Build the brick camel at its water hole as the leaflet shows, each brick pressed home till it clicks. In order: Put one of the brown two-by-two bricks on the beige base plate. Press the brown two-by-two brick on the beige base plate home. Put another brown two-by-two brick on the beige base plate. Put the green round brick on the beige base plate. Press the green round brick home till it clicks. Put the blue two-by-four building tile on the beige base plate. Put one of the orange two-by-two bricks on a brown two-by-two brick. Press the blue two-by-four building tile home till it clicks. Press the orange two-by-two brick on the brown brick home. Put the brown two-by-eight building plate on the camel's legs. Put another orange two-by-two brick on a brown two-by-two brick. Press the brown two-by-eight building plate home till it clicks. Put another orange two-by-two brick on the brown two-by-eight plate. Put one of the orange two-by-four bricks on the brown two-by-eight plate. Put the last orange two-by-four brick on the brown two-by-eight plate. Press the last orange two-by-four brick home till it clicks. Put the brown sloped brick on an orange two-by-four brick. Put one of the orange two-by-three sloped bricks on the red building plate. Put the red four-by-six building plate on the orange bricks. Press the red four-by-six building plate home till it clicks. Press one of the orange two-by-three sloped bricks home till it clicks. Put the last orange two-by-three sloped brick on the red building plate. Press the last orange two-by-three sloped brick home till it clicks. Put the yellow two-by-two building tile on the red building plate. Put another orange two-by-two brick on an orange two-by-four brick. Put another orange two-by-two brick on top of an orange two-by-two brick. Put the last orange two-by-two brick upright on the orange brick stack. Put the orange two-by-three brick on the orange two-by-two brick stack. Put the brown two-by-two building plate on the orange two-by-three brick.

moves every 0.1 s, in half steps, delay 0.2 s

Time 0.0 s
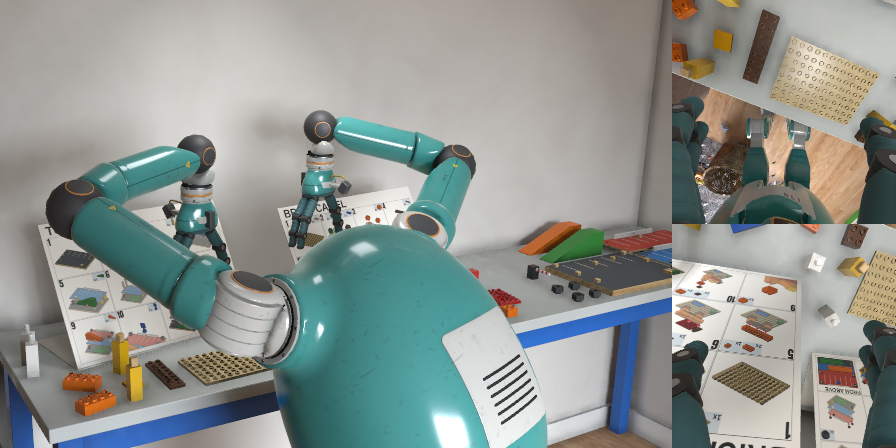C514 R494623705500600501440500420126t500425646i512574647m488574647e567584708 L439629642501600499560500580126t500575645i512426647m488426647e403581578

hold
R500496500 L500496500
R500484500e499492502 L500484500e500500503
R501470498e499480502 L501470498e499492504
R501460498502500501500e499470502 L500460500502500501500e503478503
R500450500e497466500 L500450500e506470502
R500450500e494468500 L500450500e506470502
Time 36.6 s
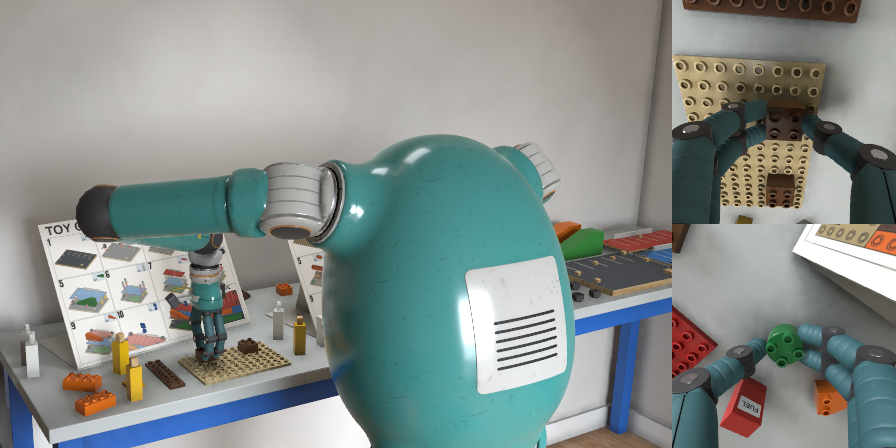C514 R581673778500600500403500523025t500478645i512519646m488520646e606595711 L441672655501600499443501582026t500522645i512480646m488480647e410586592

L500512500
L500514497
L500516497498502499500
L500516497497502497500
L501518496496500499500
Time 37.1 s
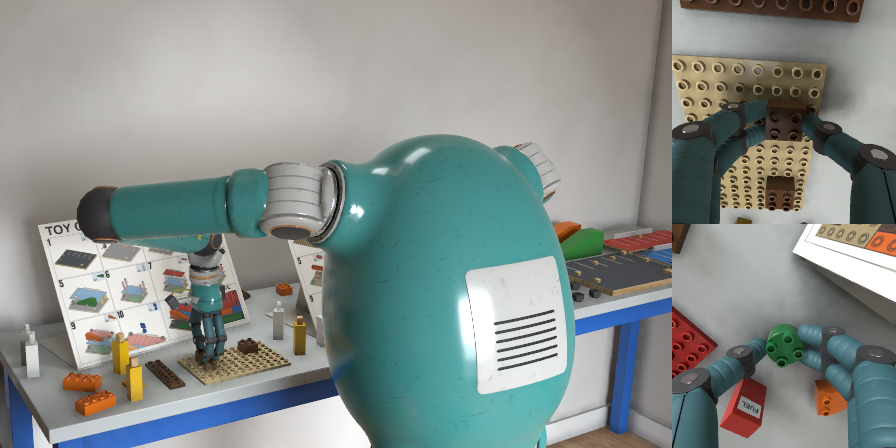C514 R581673778500600500403500523025t500478645i512519646m488520646e606595711 L441673655502600498444502583025t500522645i512480646m488480646e410587593

L500522494
hold
L500522494497500497500
hold
hold
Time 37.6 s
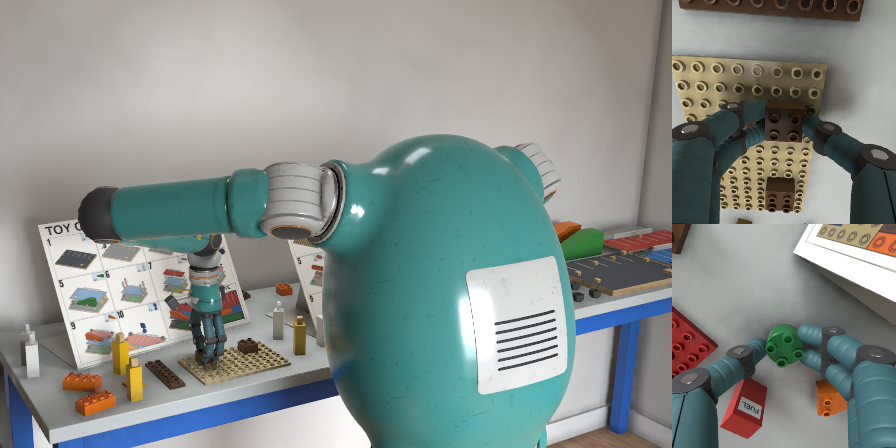C514 R581673778500600500403500523025t500478645i512519646m488520646e606595711 L441673655502600497444503583025t500522644i512479646m488480646e410587593

L501510496502500501500t500484494i500514496m500514496
L501500498505500504500t500494499i500505499m500505499
L501498498t500501500i500499500m500499500
L500498500t500501500i500498500m500498500
L500486500t500502499i500497500m500497500
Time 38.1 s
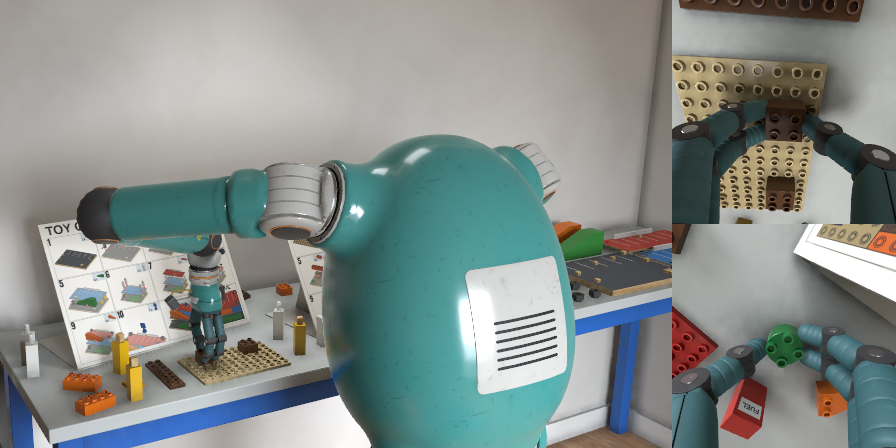C514 R581673778501600500403501523025t500478645i512519646m488520646e606595711 L441672655501600499444501583028t500524645i512479646m488479646e410587592

L500472500t500503500i500496500m500496500
L500466500t500513500i500487500m500487500
L500468500t500513501i500486500m500486500
L500480500
hold
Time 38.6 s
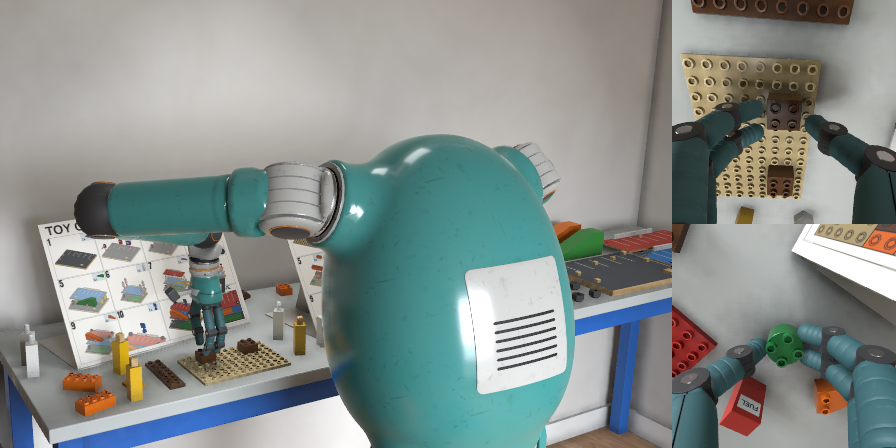C514 R581672779500600500403500523025t500478645i512519646m488520646e606595711 L441667655501600499444501583044t500531645i512470646m488470647e409583591

Lt500502500
hold
Lt500501500m500499500
Lt500506502i500494502m500494502
Lt500515503i500486503m500483503
Lt500525502i500473502m500476502
Lt500527499i500473499m500470498
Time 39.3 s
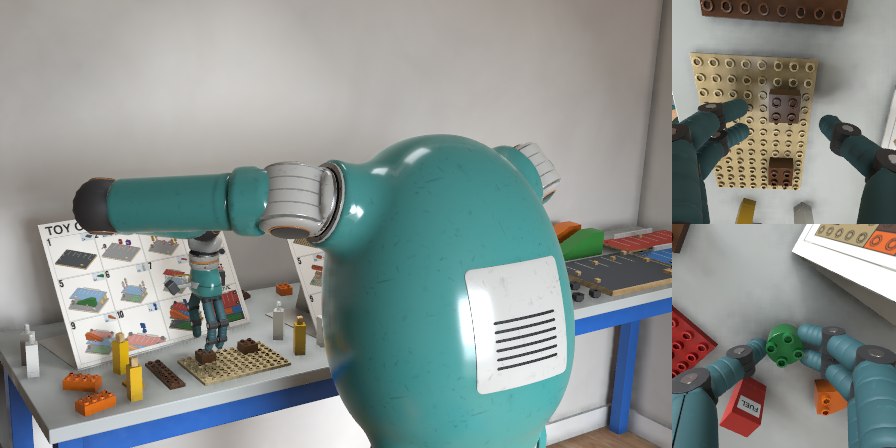C514 R581673779500600500403500523025t500478645i512519646m488520646e606595711 L441665655501600499444501583066t500542646i512459647m488459648e409583591

Lt500521497m500479497
Li500488497m500487497
Lt500506499
Lt500504499
Lt500502500i500498500
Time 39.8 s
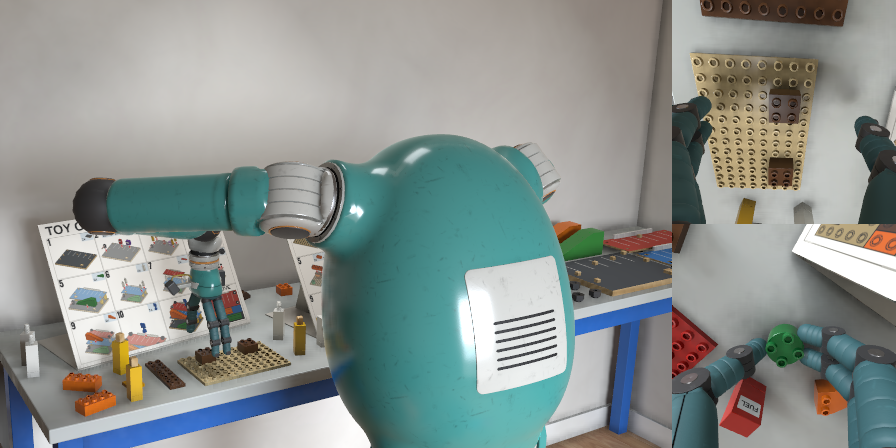C514 R581673778500600500403500523025t500478645i512519646m488520646e606595711 L441665655501600499444501583126t500572646i512429647m488427647e409583591

R500498500 L500498500t500495500i500505500m500505500
R500482500 L500484500t500487500i500513500m500512500e499484502
R500462500 L498464499m500512500
R500434500 L492438491t500490500i500511500m500511500
R501412496499498502500 L481422479t500493500i500512500m500511500
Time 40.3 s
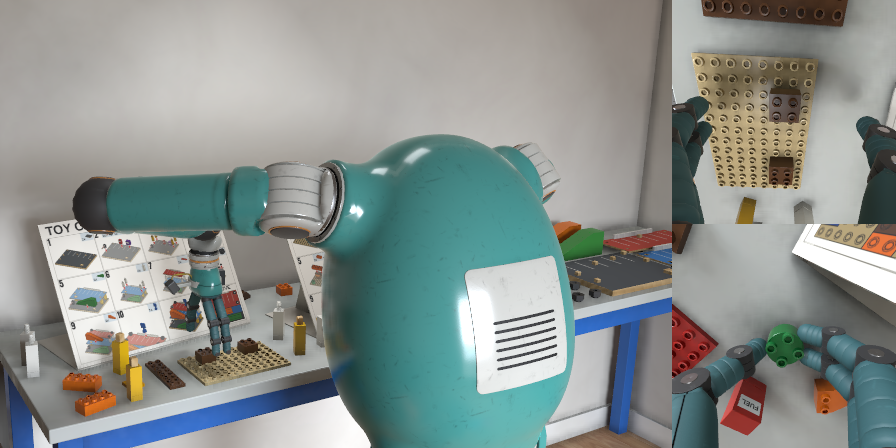C514 R581668779500600500403500523025t500478645i512519646m488520646e608593711 L441661655501600499444501583110t500564646i512438647m488437647e409580591

R494406476e546444495 L465424461t500495500i500512500m500512500
R486418451500496500500 L446436446t500495500i500512500m500511500
R479448424 L433454434500500500500t500494500i500512496m500511498
R470474403500496500500 L428468430502500501500t500492499i500512491m500512493
R464492395497496500500 L430484429t500491499i500513485m500512488
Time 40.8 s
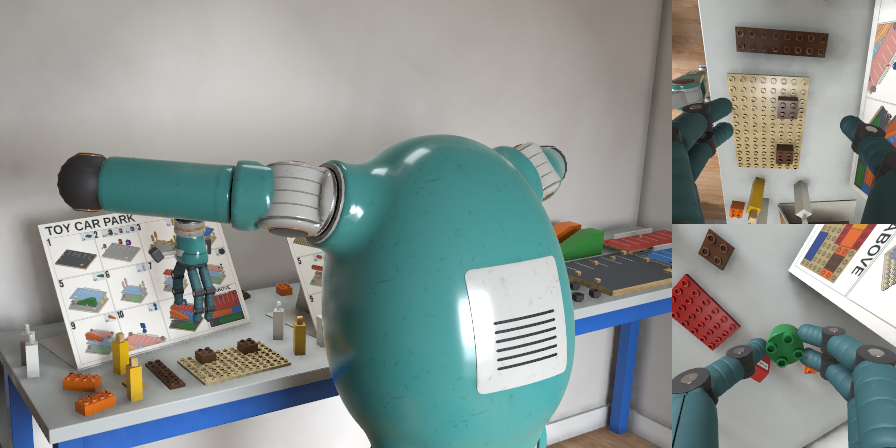C514 R578647769500600501402500521025t500478645i512519646m488520646e622580708 L429643643501600500443501582085t500555646i512455646m488453646e406567574

R458498398497496500500t500506498i500498500 L434490435t500491498i500511488m500512486
R450502402497496500500 L448496450499500502500t500491494i500503493m500506492
R443502403499496502500 L465500467t500491491i500503497m500504495
R438502407499496502500 L482500484t500489488m500502498
R435500413499494502500e481506510 Lt500489494i500501499m500501499
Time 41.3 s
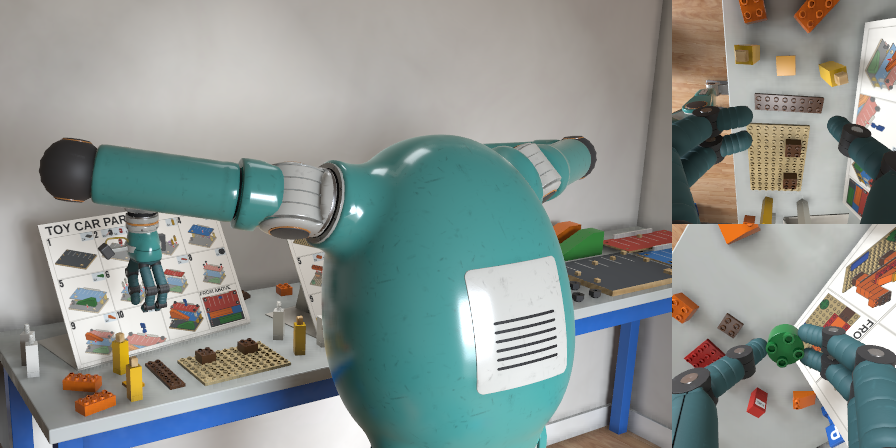C514 R566646741500600501401500517025t500478645i512520647m488521647e630577704 L414640628500600500444500583055t500541640i512469631m488468632e409561556

R431500414498494499500 Lt500493500i500505498m500505498
R430500416498496499500 Lt500502500i500501500m500501500
R428502415499496502500 Lt500501495
R427500419499494502500 Lt500499494i500498501
R427500419 Lt500498498i500502499m500502499
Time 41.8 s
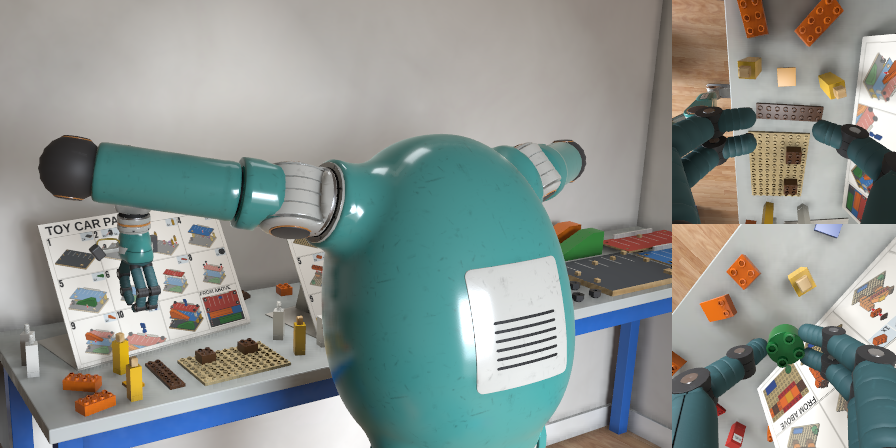C514 R547646717500600501401500513025t500478645i512520647m488521647e621582708 L413640627500600500444500583045t500533633i512472630m488471631e409560556

R425500419500496500500 Lt500494499i500506498m500506498
R425500419500494500500 Lt500499499i500501500m500501500
R425500422499494502500e407524512 Lt500500499i500497501m500498501
R425500419499494502500 Lm500496501
R425500419500494500500
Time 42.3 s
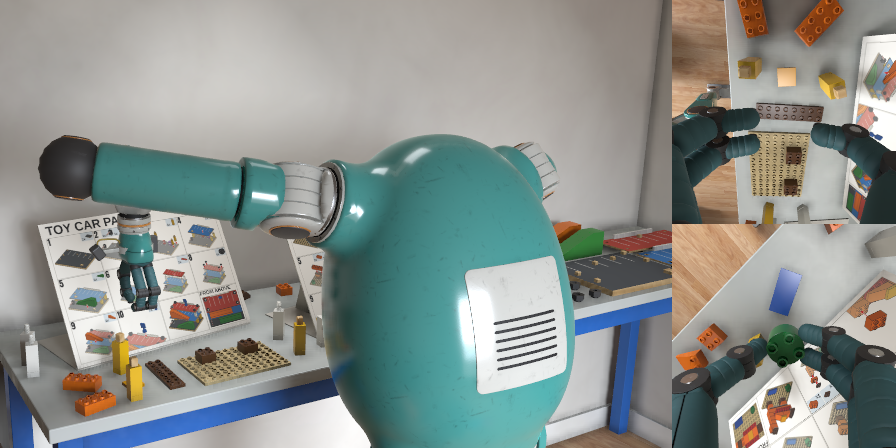C514 R528646697500600500400500508025t500478645i512520647m488521647e599590713 L413640627500600500444500583038t500529629i512474629m488474630e409560556

R423500421500496500500
R423500423499496502500
R423498423499494502500
R421500424500494500500
R419500425500496500500
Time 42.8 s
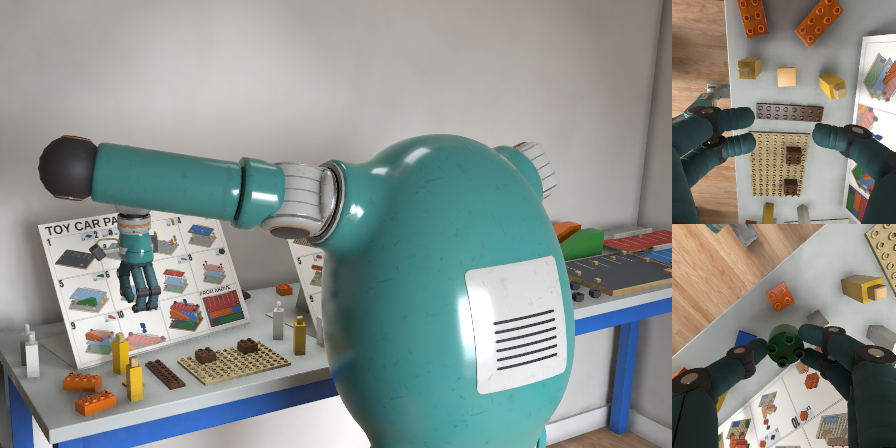C514 R507646675500600500400500503025t500478645i512520647m488521647e569596710 L413640627500600500444500583043t500530629i512470630m488471631e409560556

R418500427499496502500
R415498430499496502500
R413500433500496500500
R410500439502494501500
R406500443500494503500
